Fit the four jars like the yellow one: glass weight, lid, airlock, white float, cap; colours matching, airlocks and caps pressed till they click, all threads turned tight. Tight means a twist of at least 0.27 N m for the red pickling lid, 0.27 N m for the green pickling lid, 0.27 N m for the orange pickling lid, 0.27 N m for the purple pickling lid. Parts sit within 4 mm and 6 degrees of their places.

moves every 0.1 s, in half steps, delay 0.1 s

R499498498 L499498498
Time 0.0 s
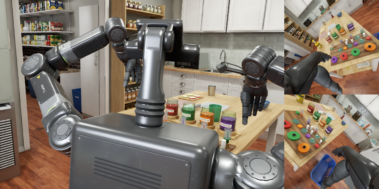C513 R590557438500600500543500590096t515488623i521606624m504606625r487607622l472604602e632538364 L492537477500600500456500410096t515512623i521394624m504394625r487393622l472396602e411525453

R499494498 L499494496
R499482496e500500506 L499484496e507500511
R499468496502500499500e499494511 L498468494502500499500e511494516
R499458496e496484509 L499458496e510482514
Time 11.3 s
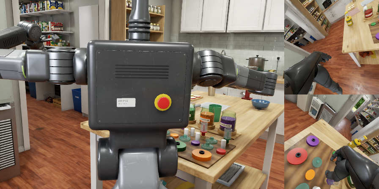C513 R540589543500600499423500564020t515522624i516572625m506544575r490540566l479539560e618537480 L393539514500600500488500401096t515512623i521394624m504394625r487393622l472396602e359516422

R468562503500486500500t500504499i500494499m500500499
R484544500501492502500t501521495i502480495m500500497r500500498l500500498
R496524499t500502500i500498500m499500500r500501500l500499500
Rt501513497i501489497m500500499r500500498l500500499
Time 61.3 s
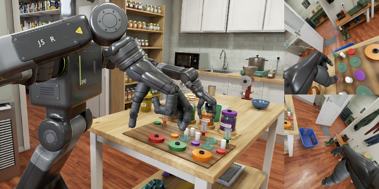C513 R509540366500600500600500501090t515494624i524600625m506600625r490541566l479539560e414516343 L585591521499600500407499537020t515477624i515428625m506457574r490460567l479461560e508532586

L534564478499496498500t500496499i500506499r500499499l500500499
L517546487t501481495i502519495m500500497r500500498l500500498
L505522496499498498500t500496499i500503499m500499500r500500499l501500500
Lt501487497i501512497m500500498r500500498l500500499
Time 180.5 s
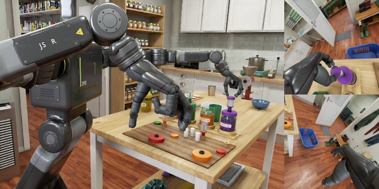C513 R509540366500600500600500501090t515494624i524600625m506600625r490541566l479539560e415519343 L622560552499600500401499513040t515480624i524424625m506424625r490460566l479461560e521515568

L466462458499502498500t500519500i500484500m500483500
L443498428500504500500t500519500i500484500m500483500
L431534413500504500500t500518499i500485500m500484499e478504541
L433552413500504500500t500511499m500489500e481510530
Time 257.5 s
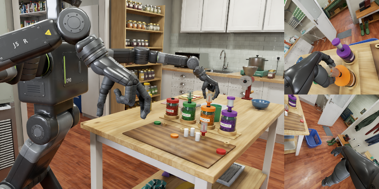C513 R488540384500600500600500500090t515494624i524600625m506600625r490541566l479539560e395520362 L599572573503600499401503513029t506479624i525436625m511433626r490457556l478458551e498516593

L501494502t500500499i500497500m500497500
L497468497500502500500t503504499i500492500m499493499r500501502l500501501
L491446484500506500500t507508500i499487500m497489499r500502506l500500503
L478462450501516502500t509509501r500501504l500501503
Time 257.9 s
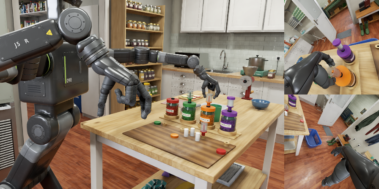C513 R489540384500600500600500500090t515494624i524600625m506600625r490541566l479539560e395520362 L600568573503600499401503514037t507482623i525431625m510428626r490458557l478459552e498515593

L465504416501524504500t507505501m497494500r500503504l501502506
L458540399501528504500t503500501i499497501r500502504
L458556398501526504500m499500500l500500503
L459562401501526502500t500498500l500500502e506516490
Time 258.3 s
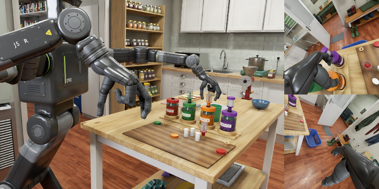C513 R489540384500600500600500500090t515494624i524600625m506600625r490541566l479539560e395520362 L593570556500600500405500530052t515488624i524421625m507420625r490461563l479461558e498515594

L459564401499526502500r500500502e508516483
L462558413498524501500e511516480
L467550424500520500500r500499501e513520478
L476542449500514500500r500499501
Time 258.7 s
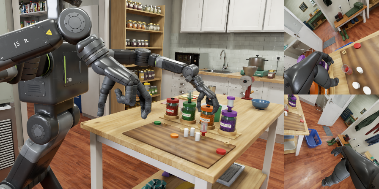C513 R489540384500600500600500500090t515494624i524600625m506600625r490541566l479539560e395520362 L584584535499600500412499548051t515486624i523421626m507420625r490461565l478461559e500519590

L484534473500508500500
L494518491
L497506497
hold
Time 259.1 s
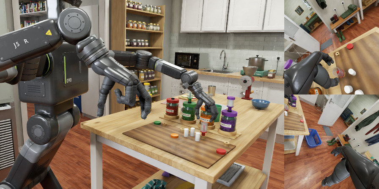C513 R489540384500600500600500500090t515494624i524600625m506600625r490541566l479539560e395520362 L582590531499600500414499551051t515486624i523421626m507420625r490460566l478461559e501522588

hold
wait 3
L499496504
hold
hold
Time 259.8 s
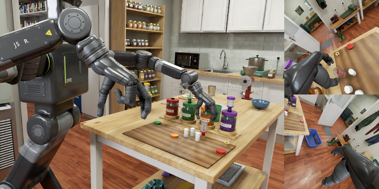C513 R489540384500600500600500500090t515494624i524600625m506600625r490541566l479539560e395520362 L583589531499600500414499551051t515486624i523421626m507420625r490460566l478461559e501522588

hold
L498514501
L498532501498500499500
L498542501
L498542501
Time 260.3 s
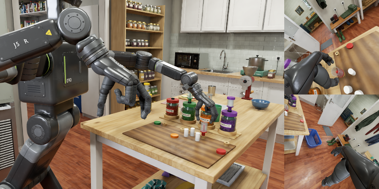C513 R489540384500600500600500500090t515494624i524600625m506600625r490541566l479539560e395520362 L583592531500600500414500551051t515486624i523421626m507420625r490460566l478461559e501523588

L498532501
L498520501
L498508501
hold
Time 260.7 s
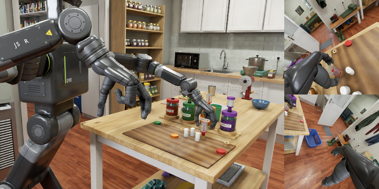C513 R489540384500600500600500500090t515494624i524600625m506600625r490541566l479539560e395520362 L583600531500600499414500551051t515486624i523421626m507420625r490460566l478461559e501527587

hold
Lt500497500i500503499m499503500
Lt500495500i500505499m499505500
Li500505500m500505500
Lt500496500i500504500m500505500
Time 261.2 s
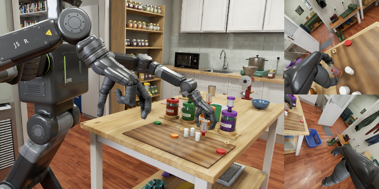C513 R489540384500600500600500500090t515494624i524600625m506600625r490541566l479539560e395520362 L583600531500600499414500551044t515483624i523424625m506424625r490460566l478461559e501527587

Lt500496500i500504500m500505500
Li500505500m500505500
Lt499496500i500504500m500505500
Lt499496500i500504500m500505500
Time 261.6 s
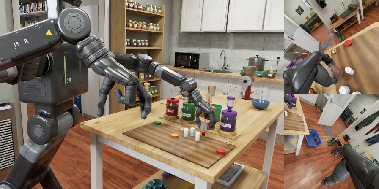C513 R489540384500600500600500500090t515494624i524600625m506600625r490541566l479539560e395520362 L583600531500600499414500551033t515479624i523430625m506431625r490460566l478461559e501527587

Lt500496500i500505500m500505500
Lt500501500m500501500
Li500505500
Lt500493499i500501500m500503499
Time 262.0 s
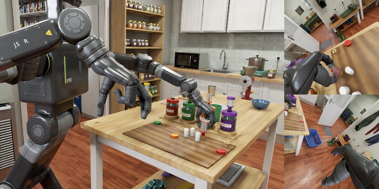C513 R489540384500600500600500500090t515494624i524600625m506600625r490541566l479539560e395520362 L583600531500600499414500551030t515479625i524434626m506433626r490460566l478461559e501527587

Lt501482496i499504498m500508497r500500497l501500498
hold
Lt502483496i499507498m500509497r500500497l501499497
Lt501483496i499508498r500500497
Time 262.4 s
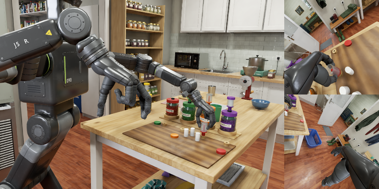C513 R489540384500600500600500500090t515494624i524600625m506600625r490541566l479539560e395520362 L583600531500600499414500551027t515476624i523433625m506433625r490460563l479460557e501527587

Lr500500497l500500498
Lt501482496i499508498m499510497r500500497l500500498
Lt502482495m499510496r500500497l500500498
L499492502t502481495i499509498l500499498
L496468507r500499497l500499498
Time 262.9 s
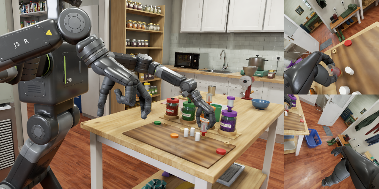C513 R489540384500600500600500500090t515494624i524600625m506600625r490541566l479539560e395520362 L583600531500600499414500551027t515476624i524434625m506434625r490460559l479460554e501527587

L492440517500498500500t501480494m500510496l500499498e492464523
L482426546500492500500i498509497m500511496l500499498
L471424578500488500500t501479494i498510497r499499499
L463436601500484500500t501478494
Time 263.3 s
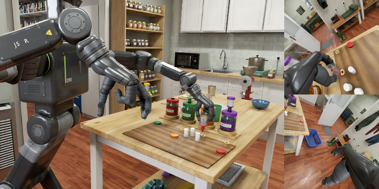C513 R489540384500600500600500500090t515494624i524600625m506600625r490541566l479539560e395520362 L580588537500600499412500548027t515476624i524434625m506434625r490459557l478458551e496520596

L461440608500484500500t502476493i499511497m500512495r499499499
L460446610501484502500r500498499
L461448608501484502500
L461448608500482500500e431484560
